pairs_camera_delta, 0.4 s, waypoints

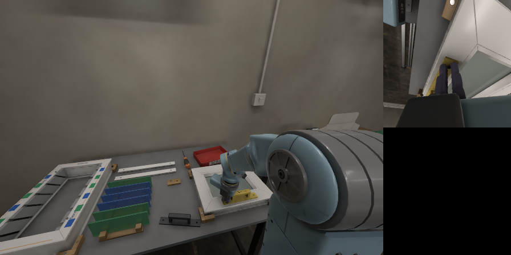R 149 305 542, 0 91 41, -75 -27 60, 7. Camera 557, 0 -92 -40

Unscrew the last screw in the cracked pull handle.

position x=+0 y=+2 z=-2 rotation rx=-0.2 ry=+16.1 rz=+7.5 grip=+15
